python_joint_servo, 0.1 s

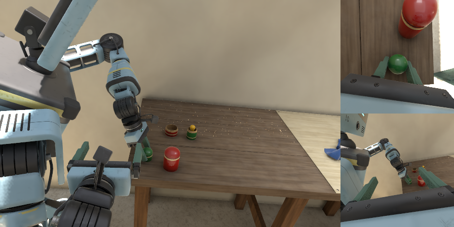R joints 27 37 64 143 -45 83 -20, 266 -296 286, 41 91 -7, 91 -41 6, 110. L joints 136 10 -114 115 69 -55 -105, 447 -50 22, 33 -26 -91, -62 -78 0, 44. Torso joints 353. Base. Camera 179 -729 647, 40 76 -51, 91 -41 10
right.servo_j([0.463, 0.640, 1.118, 2.502, -0.784, 1.455, -0.348])
right.gripper.move(0.110)
left.servo_j([2.379, 0.175, -1.997, 1.999, 1.206, -0.959, -1.829])
left.gripper.move(0.044)
torso.move(0.353)
base.move(0.000, 0.000, 0.000)

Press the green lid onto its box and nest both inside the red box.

left.gripper.move(0.034)
